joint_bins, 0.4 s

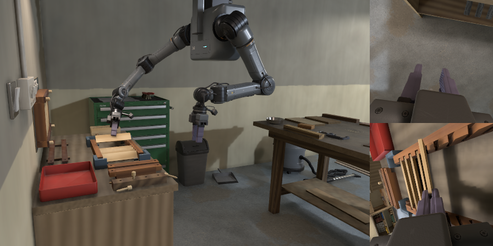R joints 51 36 -92 67 -21 15 121, 542 -125 86, 25 67 -70, -1 -72 -70, 5. L joints -39 1 6 129 -22 -83 16, 227 261 126, 11 3 -99, -4 -100 -4, 35. Torso joints 629. Base. Camera 819 1388 458, -42 -89 -20, -91 42 2

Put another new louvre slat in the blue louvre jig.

125 122 129 119 131 133 126 0 128 128 128 128 128 128 128 94 128 128 128 128
